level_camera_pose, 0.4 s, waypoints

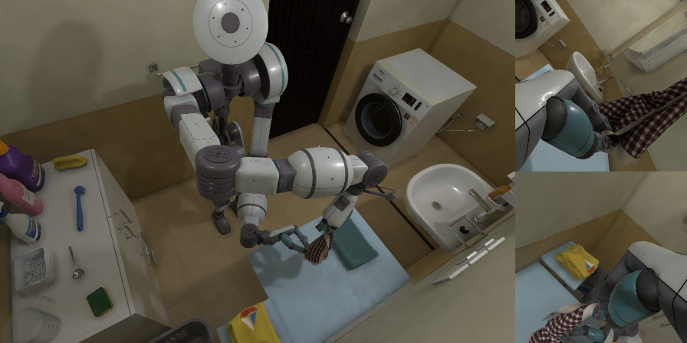R 296 837 359, -2 100 -1, -72 -2 -69, 0, tips 21 50 153, 32 63 155, 6 60 154. L 278 1088 368, 76 3 -65, -65 -2 -76, 0, tips 20 -47 154, 31 -62 155, 6 -59 154. Base. Camera 2055, 5 82 57, 100 -6 0
R574709340498600499428498431000t500500500i500500500m500500500 L570772342576503435435498424000t500500500i500500500m500500500 B500500500

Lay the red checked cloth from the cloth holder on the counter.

R572709340498600499435498424000t504529488i497480491m501491496 L571771345556487418417500444000t505470487i497519491m501508495
